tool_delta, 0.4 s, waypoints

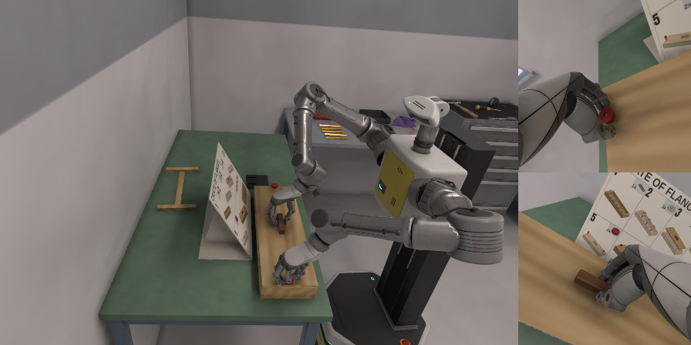R 136 784 972, 0 99 -14, -100 -1 -5, 16, tips 16 33 134, 25 65 135, 6 66 135, -10 66 130. L 151 782 699, 0 100 1, 95 0 32, 39, tips 14 -23 134, 25 -78 135, 7 -78 135, -11 -43 71. Base. Camera 866, 4 51 86, 100 -7 0

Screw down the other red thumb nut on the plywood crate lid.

R499499506501500500485t494535485i497479491m500489495r500495498 L500499499500499407501i500500500m500500500 B500500500
